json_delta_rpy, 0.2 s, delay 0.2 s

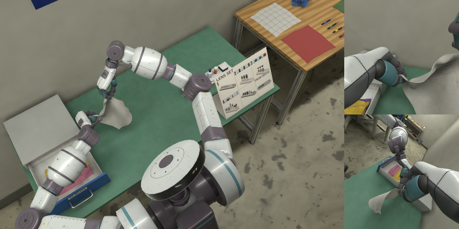R 766 -47 401, 0 -1 -100, -21 98 -1, 0, tips 24 55 150, 30 74 153, 7 56 152. L 792 80 271, 37 -53 -77, -90 -40 -16, 0, tips 19 -49 154, 32 -62 155, 6 -62 155. Base. Camera -260 201 1742, 46 -27 -85, -57 -82 -5

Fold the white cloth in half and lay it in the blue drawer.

{"right": {"position": {"x": -6.4, "y": 5.5, "z": -2.5}, "rotation": {"roll": -0.3, "pitch": -0.1, "yaw": -1.7}}, "left": {"position": {"x": -11.0, "y": 16.9, "z": 12.8}, "rotation": {"roll": 5.0, "pitch": 1.7, "yaw": -2.9}}}
